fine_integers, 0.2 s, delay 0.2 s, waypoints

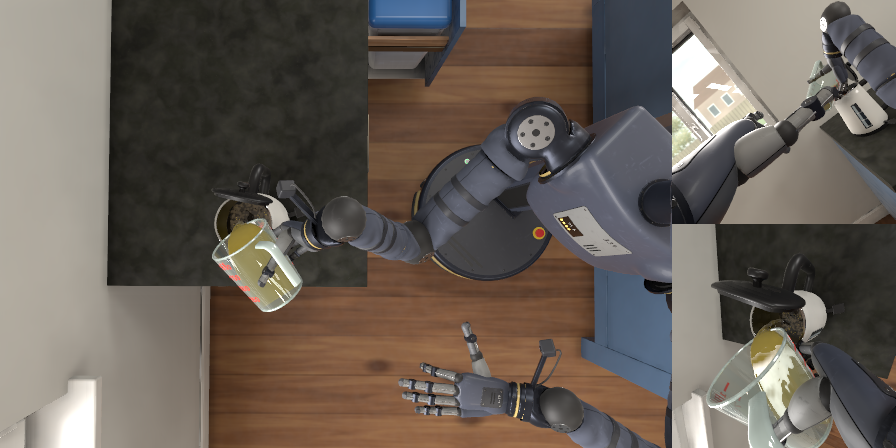R 614 -406 268, 96 1 -27, -24 -38 -89, 96, tips 12 -14 122, 22 109 120, 3 107 122, -15 103 120, -32 93 107. L 524 -29 255, 37 -49 -79, -48 63 -62, 43, tips 113 -55 57, 21 -74 125, 5 -153 102, -18 -145 97, -39 -126 81. Camera 476 -344 1181, -1 -2 -100, -71 70 0
61375,-40557,26783,-17238,11431,-12992,9600,1163,-1355,12214,2180,10871,12019,253,10710,12238,-1543,10289,11987,-3225,9337,10705,52358,-2856,25498,-8898,26437,-9125,4340,11292,-5509,5733,2125,-7354,12537,452,-15344,10171,-1760,-14467,9736,-3918,-12622,8123

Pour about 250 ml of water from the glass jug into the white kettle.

61193,-40633,27072,-16701,11709,-12681,9133,1067,1435,12781,2277,9620,12334,327,9742,12321,-1347,9226,12164,-2964,8647,10897,52227,-2858,25559,-8782,26482,-9165,4518,11296,-5369,5771,2127,-7339,12535,445,-15331,10185,-1801,-14471,9775,-3927,-12630,8121
